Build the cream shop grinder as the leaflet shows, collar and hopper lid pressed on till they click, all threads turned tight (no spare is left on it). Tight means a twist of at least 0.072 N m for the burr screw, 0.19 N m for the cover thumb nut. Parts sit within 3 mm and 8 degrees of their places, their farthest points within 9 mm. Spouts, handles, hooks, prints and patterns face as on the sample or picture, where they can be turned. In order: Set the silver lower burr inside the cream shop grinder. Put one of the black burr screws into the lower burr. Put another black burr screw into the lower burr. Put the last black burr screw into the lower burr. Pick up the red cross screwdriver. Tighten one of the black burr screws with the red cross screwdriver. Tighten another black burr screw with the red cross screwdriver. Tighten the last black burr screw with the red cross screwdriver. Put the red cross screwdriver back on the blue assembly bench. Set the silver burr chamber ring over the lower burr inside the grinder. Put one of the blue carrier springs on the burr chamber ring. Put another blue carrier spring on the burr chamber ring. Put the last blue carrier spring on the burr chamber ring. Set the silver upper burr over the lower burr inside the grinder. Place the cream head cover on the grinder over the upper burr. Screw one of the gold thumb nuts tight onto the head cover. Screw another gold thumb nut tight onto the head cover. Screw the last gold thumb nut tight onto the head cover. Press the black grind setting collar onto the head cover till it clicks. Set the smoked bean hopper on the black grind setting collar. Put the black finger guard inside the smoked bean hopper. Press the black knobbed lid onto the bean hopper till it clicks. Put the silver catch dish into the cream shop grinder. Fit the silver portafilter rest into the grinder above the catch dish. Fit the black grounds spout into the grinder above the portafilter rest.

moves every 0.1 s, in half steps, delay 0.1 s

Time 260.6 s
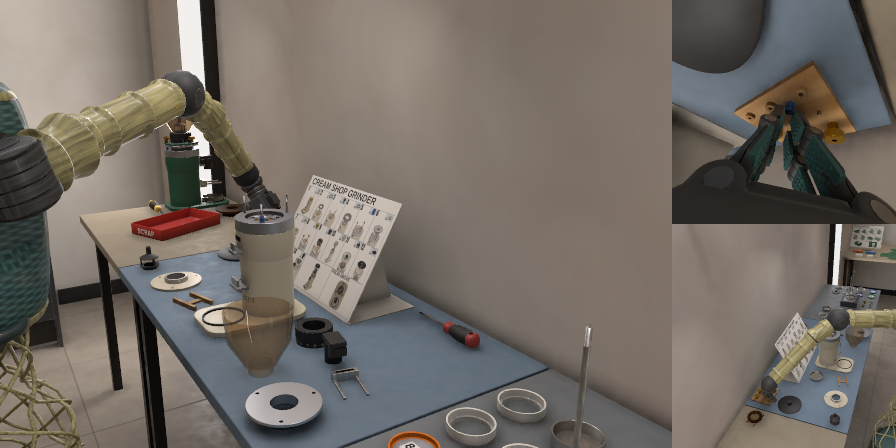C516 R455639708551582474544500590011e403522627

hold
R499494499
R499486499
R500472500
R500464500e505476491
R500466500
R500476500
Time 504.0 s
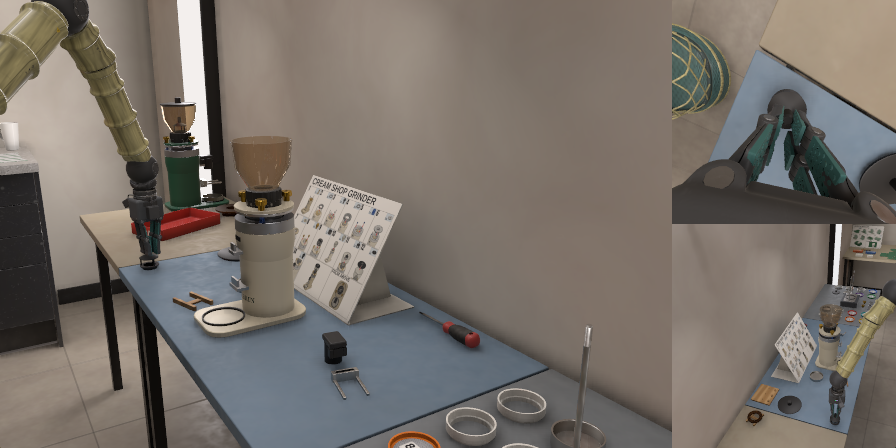C516 R363633663500600499573501568013e348474599

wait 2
R500496500
R500490500
R500480500
R500472500
R500466500
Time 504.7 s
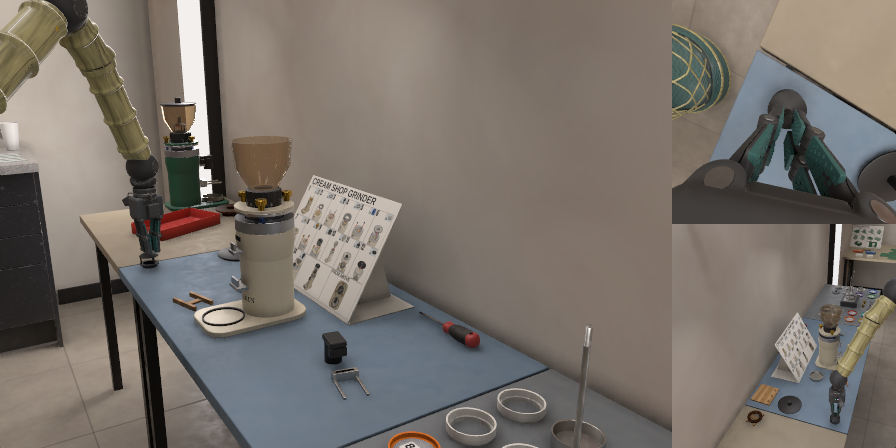C516 R363631663500600499573501568012e347473598

R500466500
R500472500
R500482500
R500492500e507496493
hold
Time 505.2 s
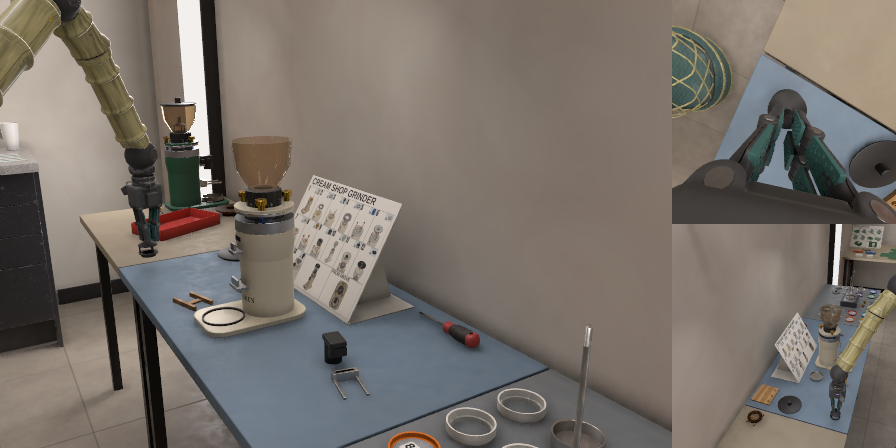C516 R363623663500600499573501568012e346468594

hold
hold
R507486493500502500500
R519472482500506500500
R535450467500510500500
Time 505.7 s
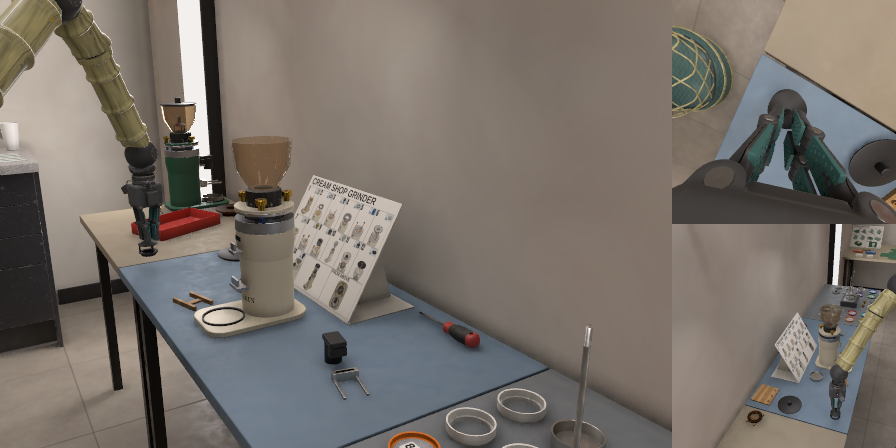C516 R363622663500600499574501568012e347467593

R549434455500512500500
R554422449500516500500
R556420448499516501500e518446433
R557420449500516500500e518448430
R558420448500516500500e511452432
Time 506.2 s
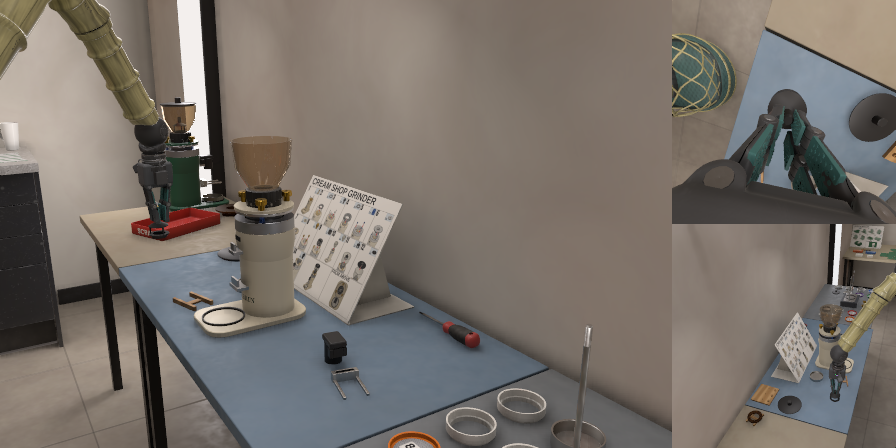C516 R375606652500600500581500559012e350453578

R556420448497516500500e504456433
R556420448497516500500e503460435
R557422449499516499500e500462435
R558420448499516499500
R558420448500516500500
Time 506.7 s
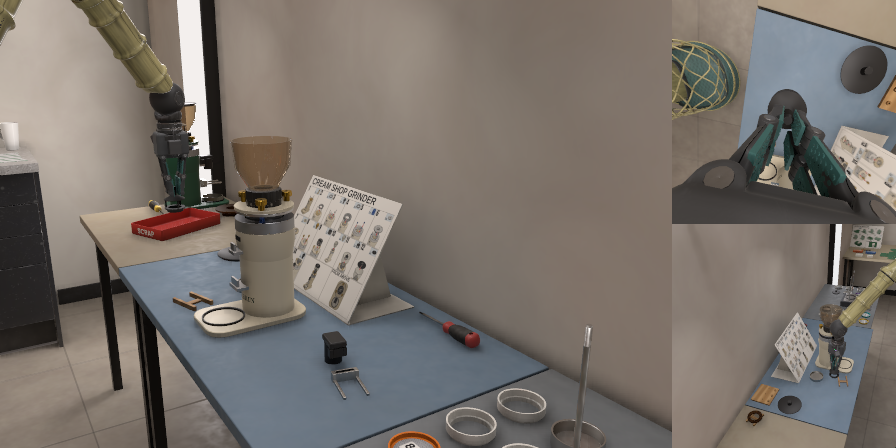C516 R392581636499600500590501544012e353441558

R556420451500516500500
R556422451497516500500
R557422449497516500500e497476443
R557420449499516499500e499478442
R557420449500516500500
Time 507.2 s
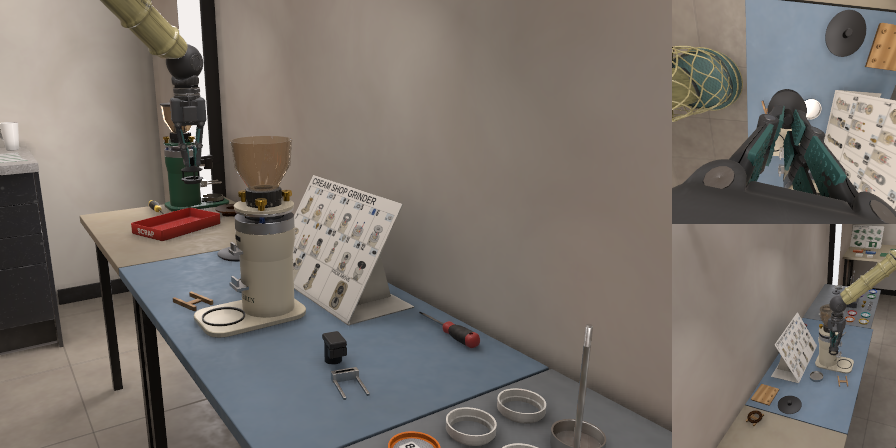C516 R408559622499600500595501530012e352433541

R556422448500516500500
R557422449499516499500
R556420451499516499500e495488461
R557420449499516499500e501490460
R560424446500516500500
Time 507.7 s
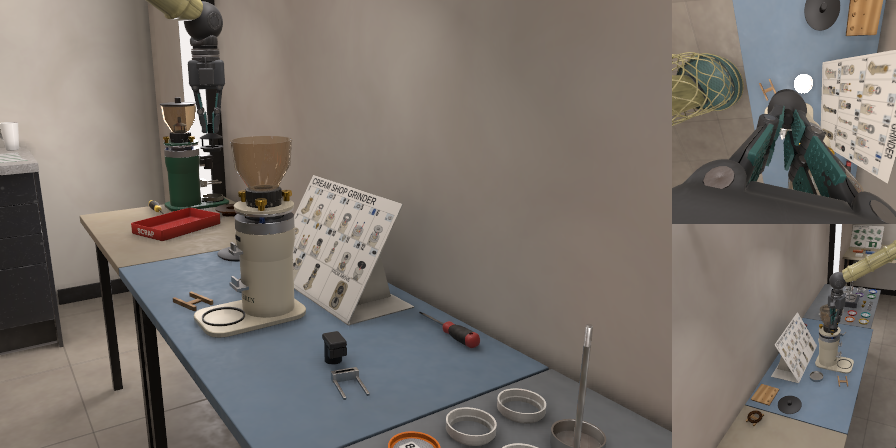C516 R423540609499600500599501517012e351428527

R560434446499516501500
R565456440497518500500
R572478436499520499500e522504479
R575496433499522499500e532508480
R573508434500520500500e533510487
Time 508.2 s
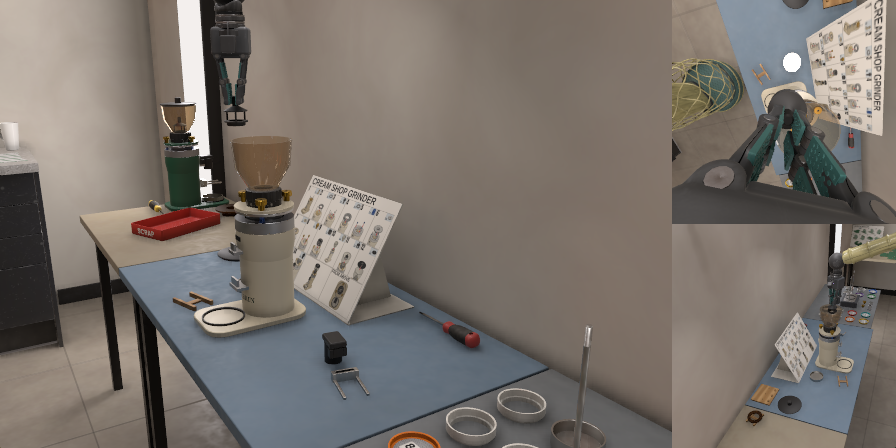C516 R442522591499600500600501498012e354428519

R554512452500516500500e527508492
R533508470499510499500e515504495
R515502487
hold
hold
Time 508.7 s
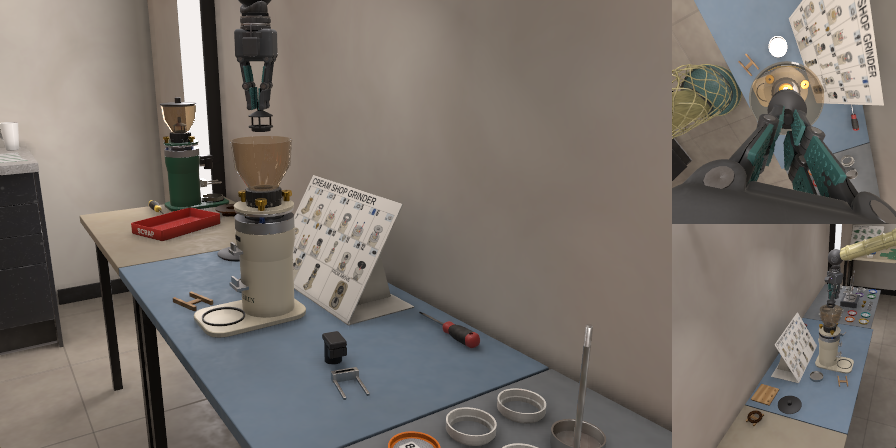C516 R455524580498600500599502485012e361430516

R499510501
R497522500
R497538500
R500552500
R500562500e520510508
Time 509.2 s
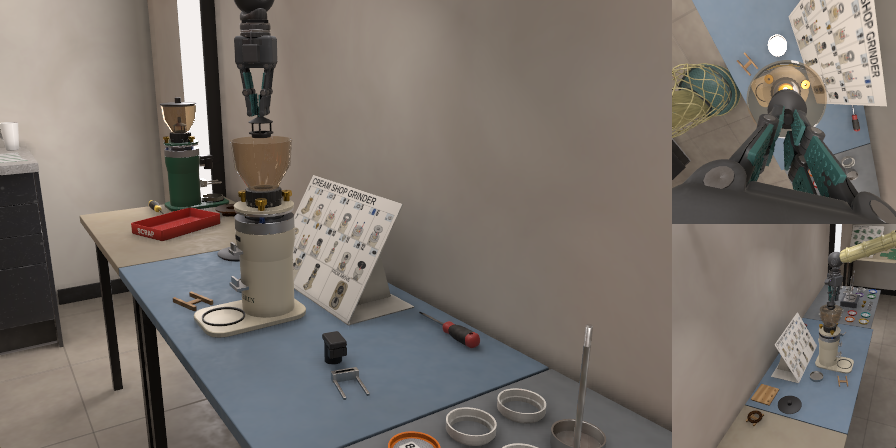C516 R455529580499600500599501485012e361430517

R500564500e522510506
R499562499e519510509
R497556500e517510510
R499542501e515508508
R500526500e509504505
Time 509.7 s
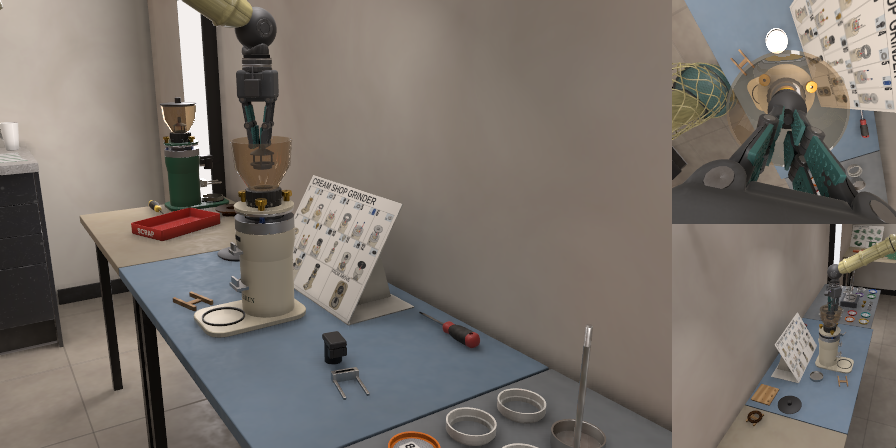C516 R455546579499600500599501485012e367433520

Re504500501
R497502500
hold
hold
R500502500
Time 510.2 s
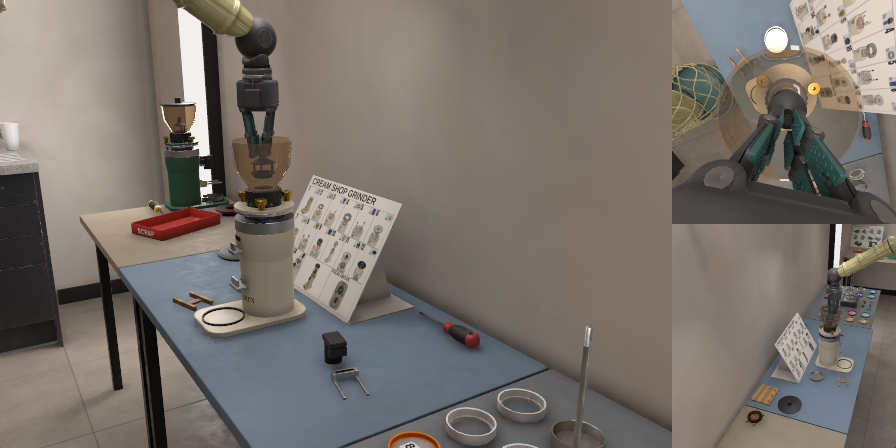C516 R455550579499600500599501485012e368433521

R500506500
R499512501500502500500
R499518501
R499518501
R497514500
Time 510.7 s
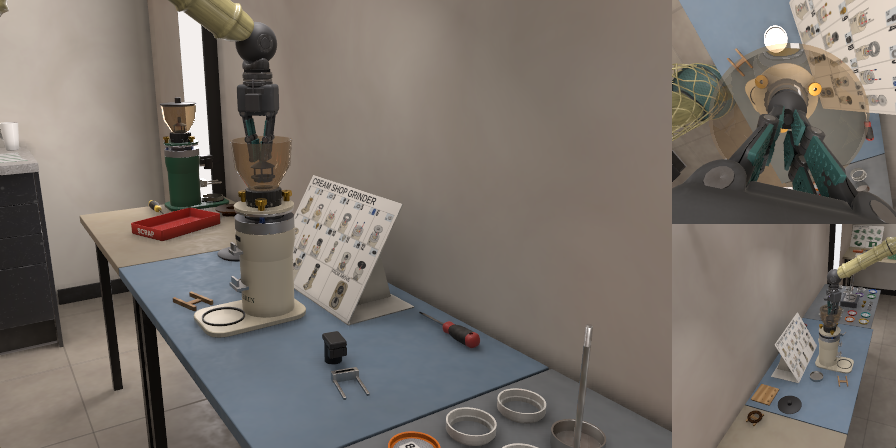C516 R455553580499600500599501485012e369434522

R497508500
R499504501
R499504501
R500508500
R499510499
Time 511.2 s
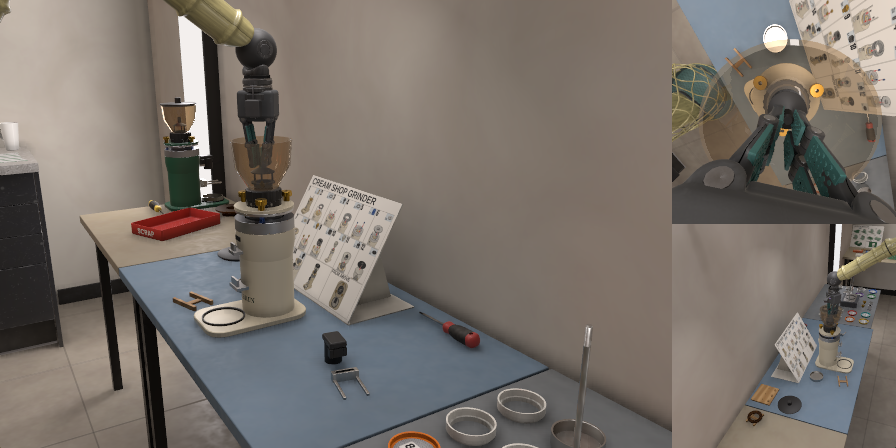C516 R455555580499600500599501484012e370435523

R499510499
R499508501
R499504501
hold
hold
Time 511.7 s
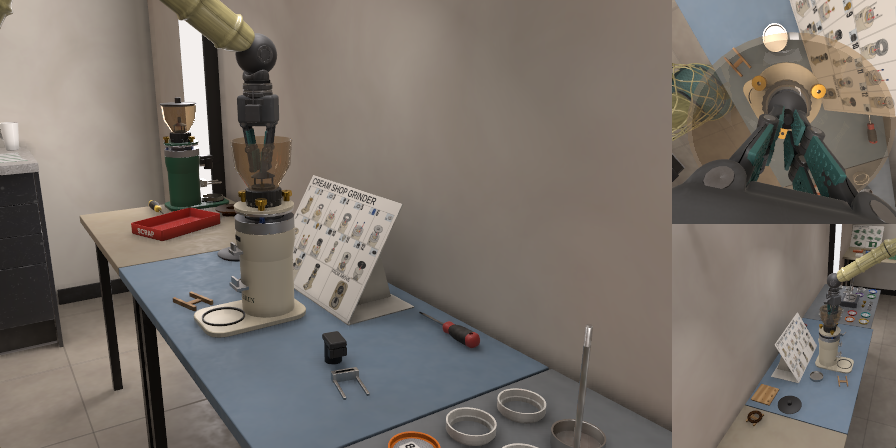C516 R455558580499600500599501484012e371435524

R500502500500500500510
hold
hold
hold
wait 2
R499490501
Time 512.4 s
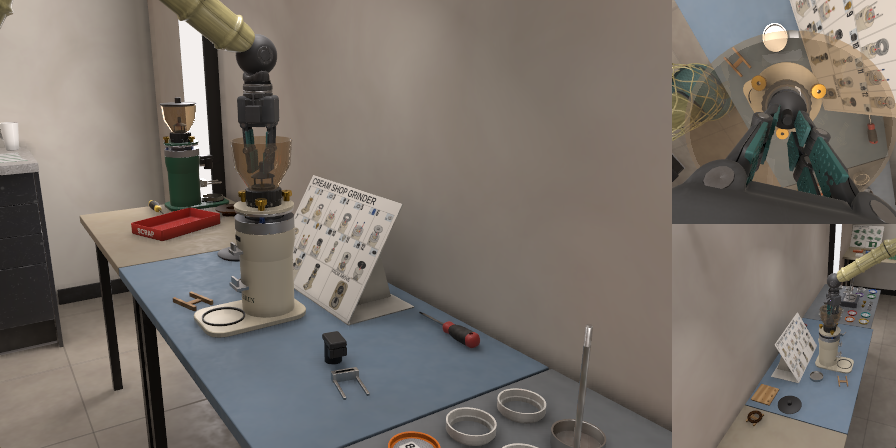C516 R455558580499600500599501484022e371435524

R499480501
R499464499e488492486
R499450499e484490482
R499434501e477486484
R498426509e474486487
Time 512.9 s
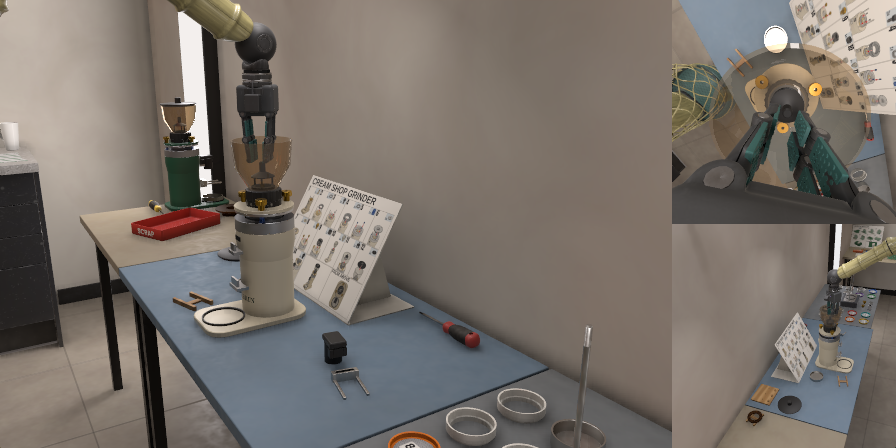C516 R455551579499600500599501485022e368434521

R491434527500498500500e477490501
R485446549500496500500e482496516
R478466575500492500500e487502535
R475480593500490500503e494508548
R471494601500490500500e498514555
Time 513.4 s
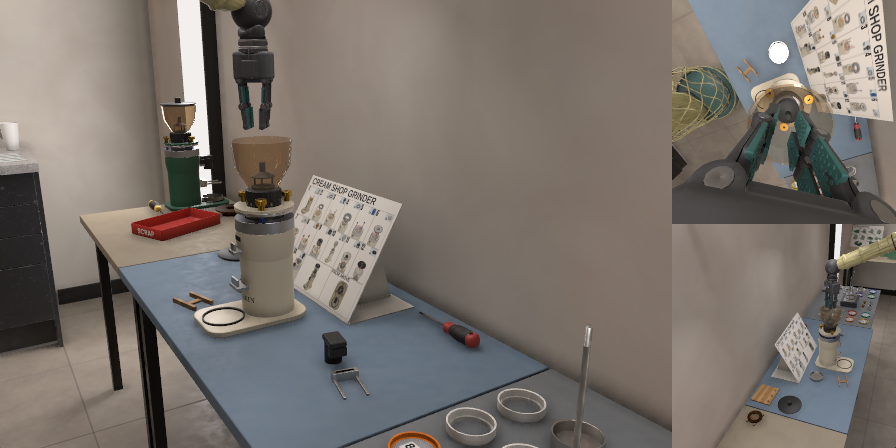C516 R452535590499600500599501488023e362432524

R471506598500492500503e500516557
R473524592500492500500e506520556
R476542586500492500500e510522558
R480562576501492499500e513526555
R481574569503494500500e515530554
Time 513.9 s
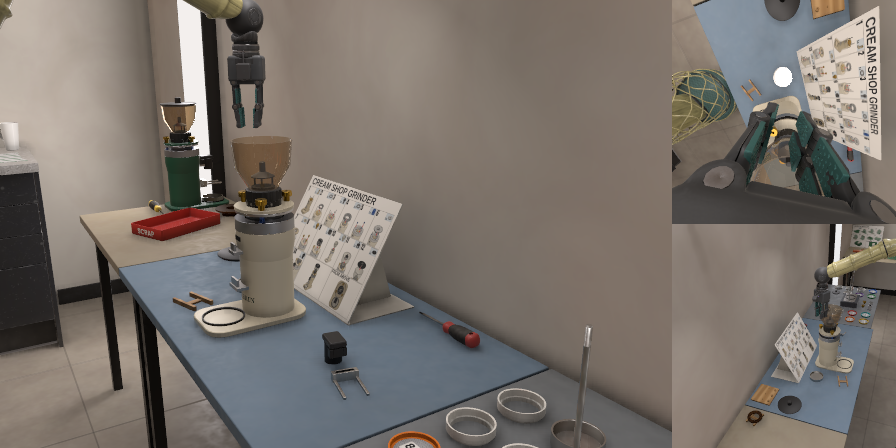C516 R445539616499600499600501496027e363437540

R479578565501494501500e518532554
R481580566500494500503e520534556
R481582566501494499500e517538559
R481582566503494500500
R481578566503494500500
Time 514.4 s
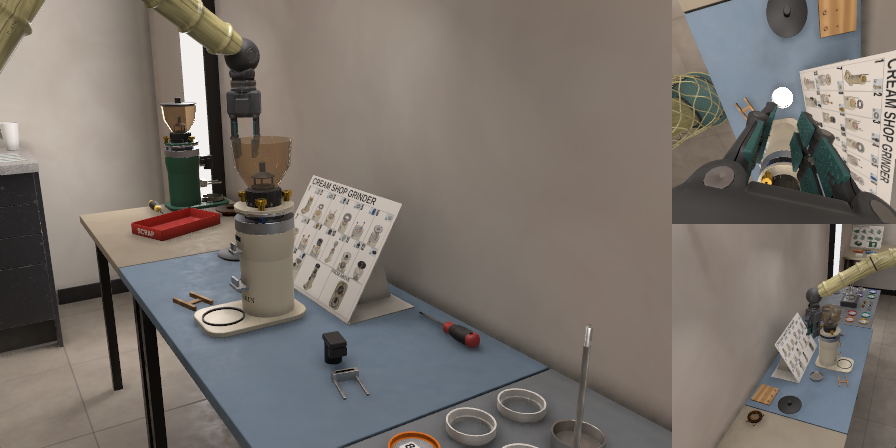C516 R439561635499600499600501502030e368446557

R482578565501494499500
R479580568500492500500
R479580568500492500503e517554556
R481580566501494499500
R481580566501494499500
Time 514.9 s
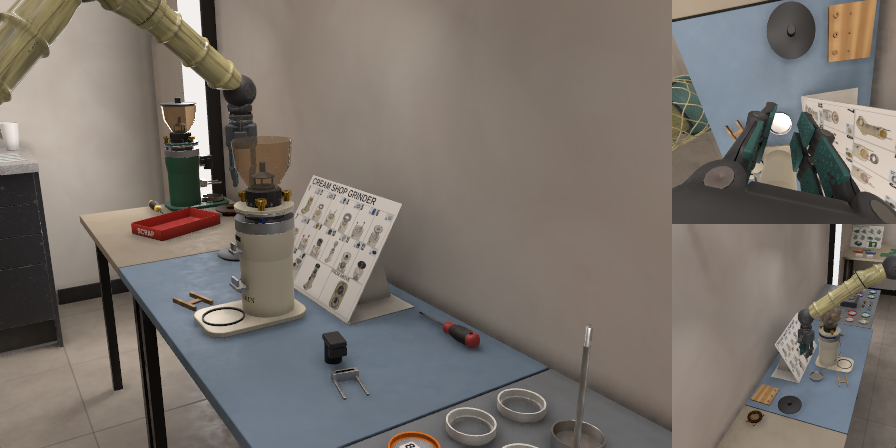C516 R434583654499600499600501509033e371460574

R481578566501494499500
R482580567503494500500
R483578566503494500500
R481578566501494499503e508572551
R479578568501494499500
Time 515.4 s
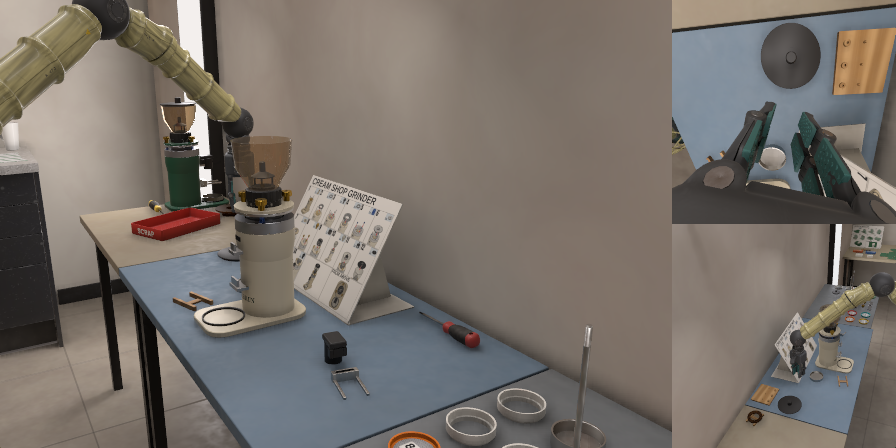C516 R428605672499600499599501515033e373479591

R481580566501494499500
R482578565501494499500
R484570559500494500500
R487552545
R494534527503498500500
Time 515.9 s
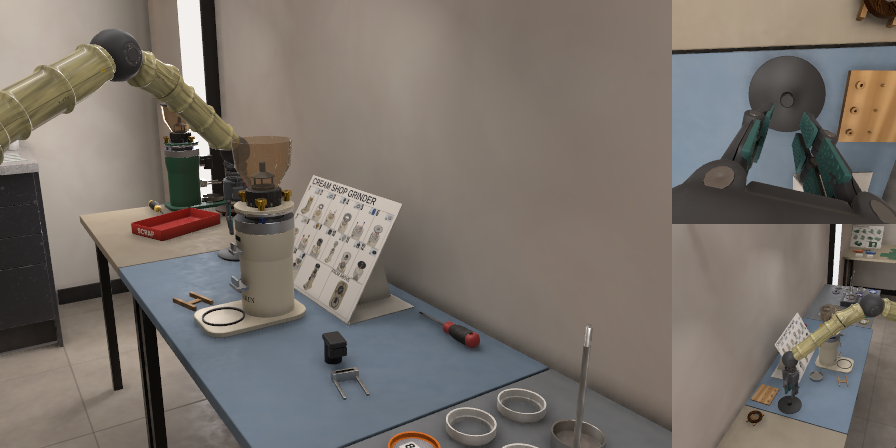C516 R423627690499600499598501521036e373502604

R498514511
hold
hold
hold
R500506500
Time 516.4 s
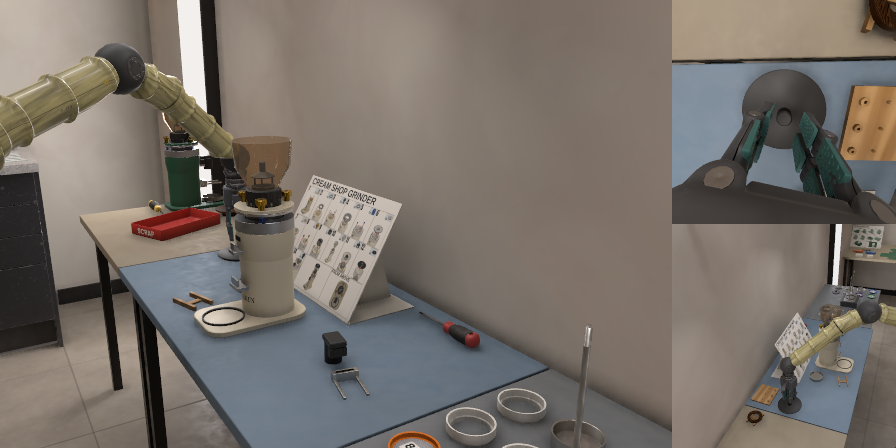C516 R422631694499600500598501522036e373507606

R500514500
R500524500
R500530500
R499530499
R499526499
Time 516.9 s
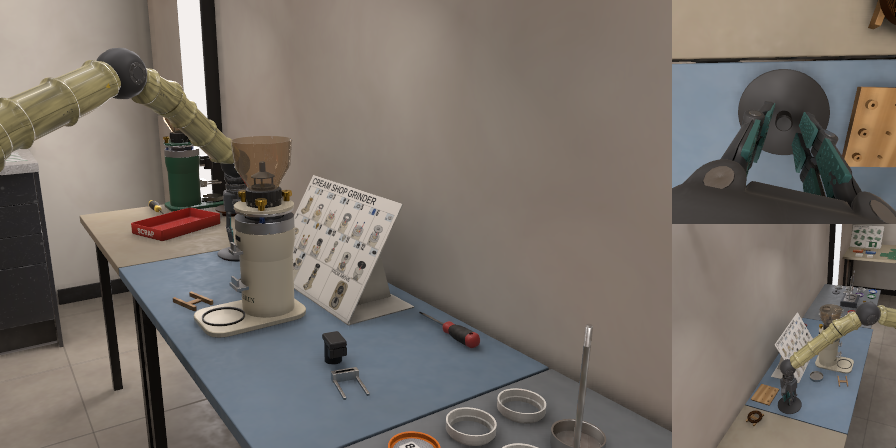C516 R422636694499600500598501522036e374510608

R500518500
R500512500
R500506500
hold
R500498500500498500464
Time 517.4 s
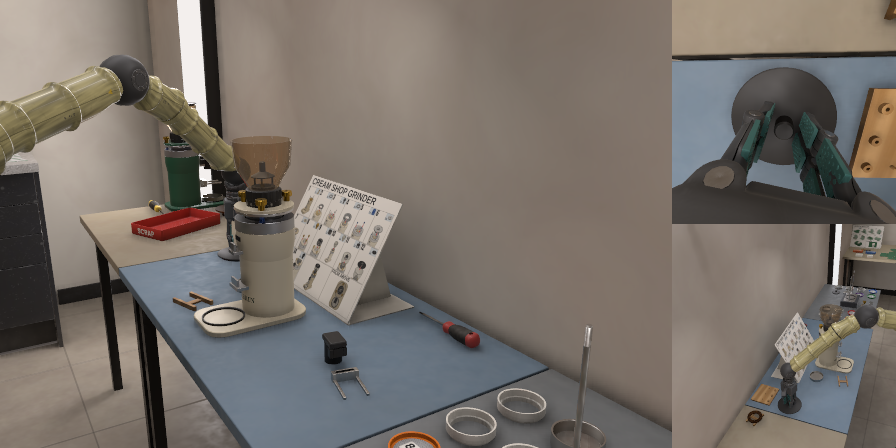C516 R422641693499600500598501522036e374513608

hold
hold
hold
hold
hold
R500496500
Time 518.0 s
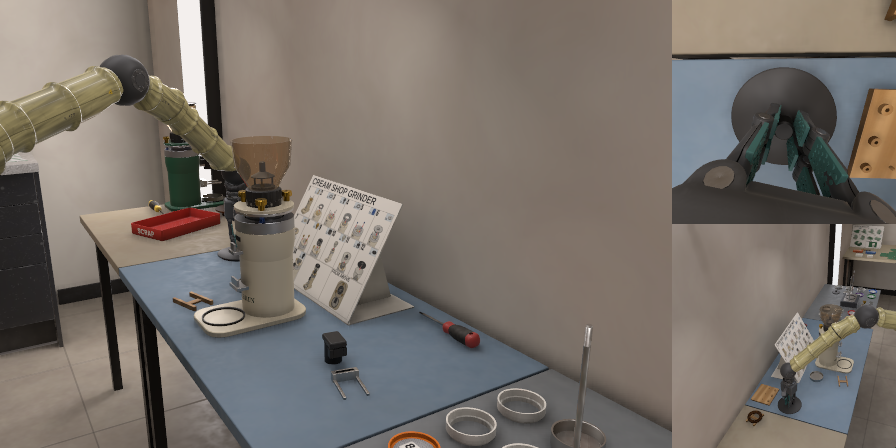C516 R422641694499600500597501522020e375513608

R500490500
R499480501
R497472500
R499466499
R500464500e500476492
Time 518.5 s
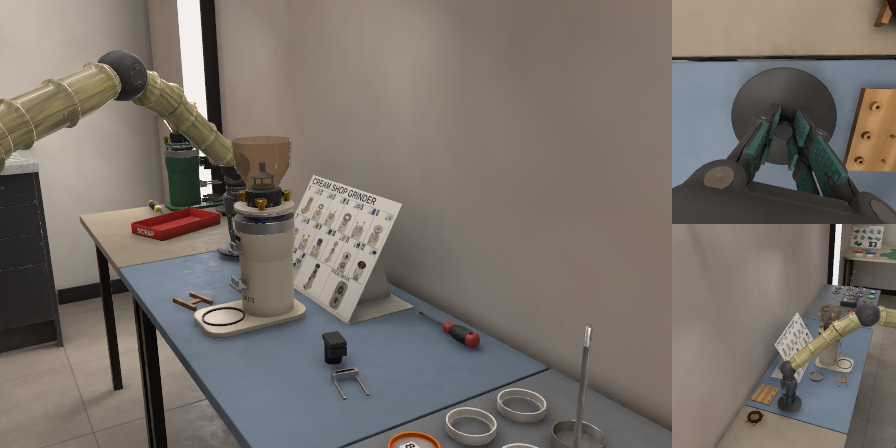C516 R422637694499600500597501522020e374510608

R500472500e501482493
R500482500e497488494
R500492500e500496497
Re500498497
hold
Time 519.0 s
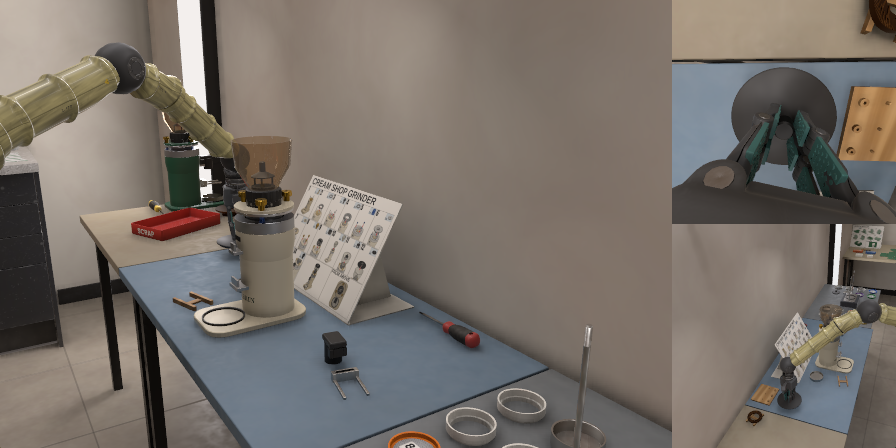C516 R422631694499600500597501522020e374506606

hold
R501484490500502500500
R503468476
R507444460501504499500
R509428446500506500500
R511416440499508501500e499416453
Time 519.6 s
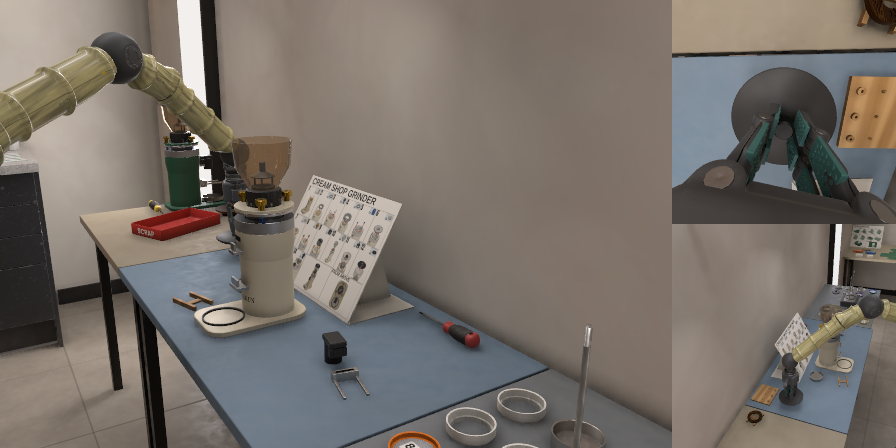C516 R423627690499600500598501521020e373498603

R512412436497508500500e498416449
R512412436497508500500
R511412437499508501500
R511412437500506500500
R512412436500506500500
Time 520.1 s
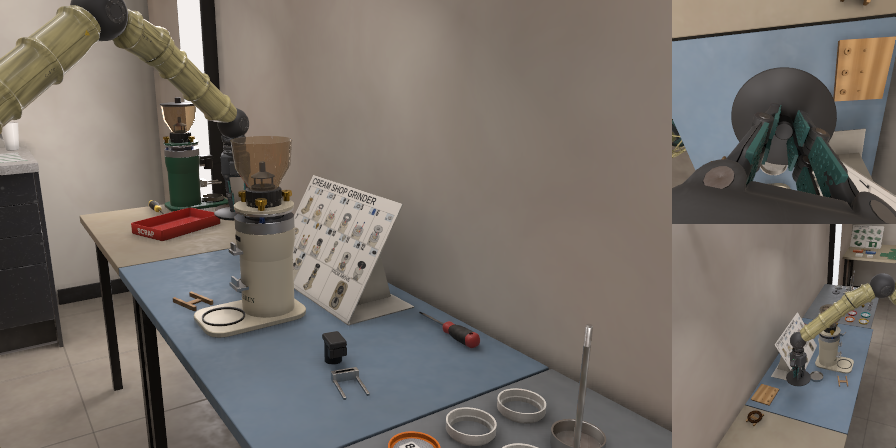C516 R426601672500600500599500513020e371475589

R512412436499508501500
R512412436497508500500e487438440
R512412436497508500500
R512412436499508501500
R510412436499508501500
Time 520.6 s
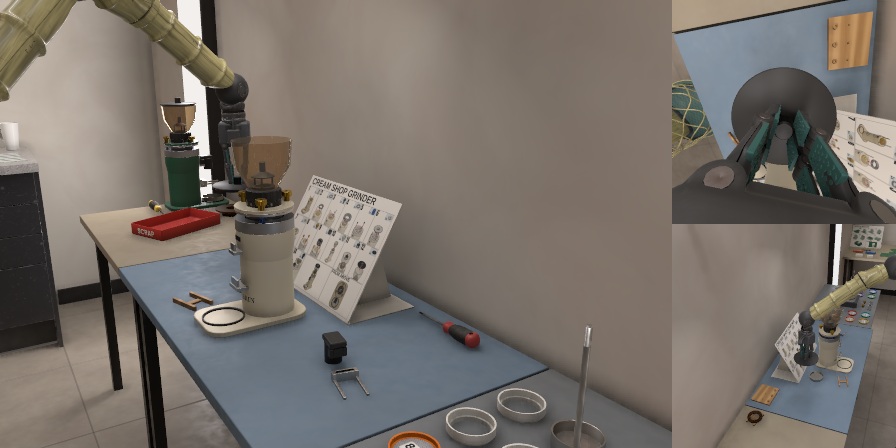C516 R430577654500600500600500506020e367456572

R511412437499506501500
R512412436499506499500e483454439
R512412436499508499500
R512412436499508501500
R512412436499508501500
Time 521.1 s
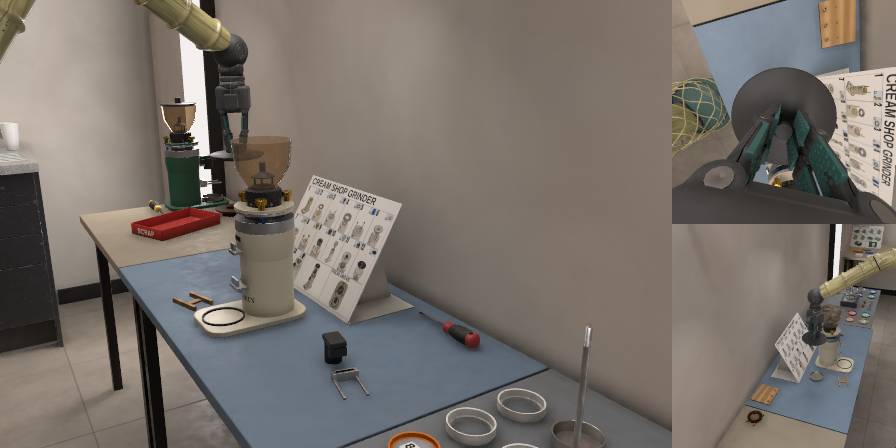C516 R433556638500600500600500501020e361442555

R512414436500508500500
R512420433499508499500e480468441
R515440421497508500500
R517464410499510501500
R519484404500512500500
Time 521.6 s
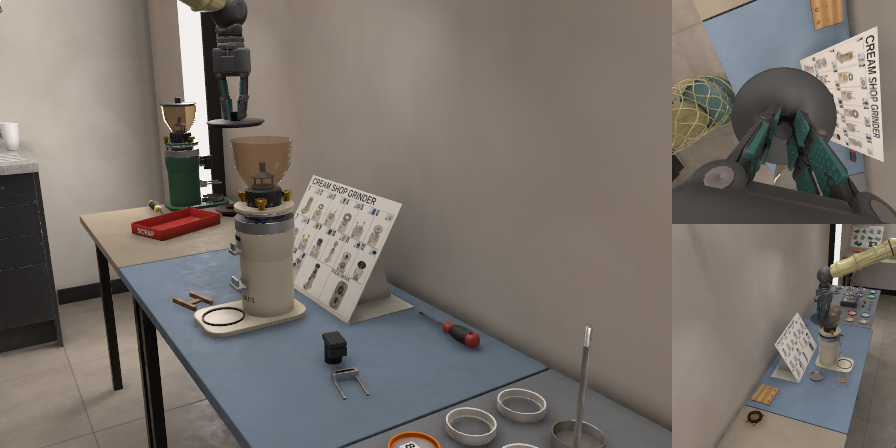C516 R437532617500600500600500492020e355433538

R519496399500512500500
R518504397499512501500e496486442
R517508407497510500500e500488449
R515510430497508500500
R508508456499506499500
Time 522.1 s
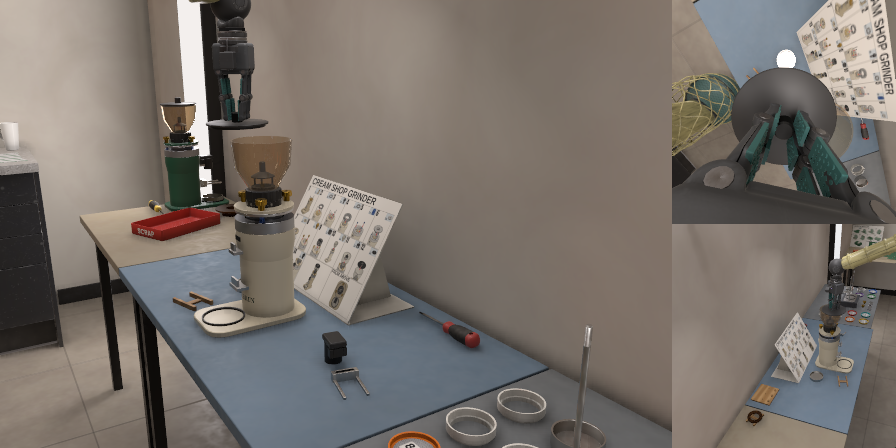C516 R442531590499600501598501481020e353428522

R501504482
hold
R500498500
hold
hold
